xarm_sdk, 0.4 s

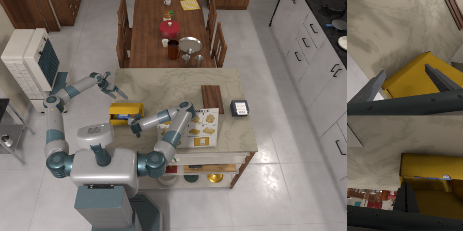R 616 -105 100, 80 0 -59, 5 100 6, 2. L 757 50 126, 4 -52 -85, -39 -80 46, 115. Base. Camera -468 -287 1637, 57 -3 -82, -2 -100 3
right.set_servo_cartesian([616.4, -105.2, 100.3, 174.1, 53.3, 172.4])
right.set_gripper_position(13)
left.set_servo_cartesian([757.2, 49.7, 126.3, 151.6, -13.6, -19.0])
left.set_gripper_position(764)
base.move(0.0, 0.0, 0.0)

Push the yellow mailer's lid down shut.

right.set_servo_cartesian([616.4, -105.8, 99.7, 173.8, 52.9, 172.2])
right.set_gripper_position(2)
left.set_servo_cartesian([734.3, -21.7, 105.1, 150.6, -12.8, -20.6])
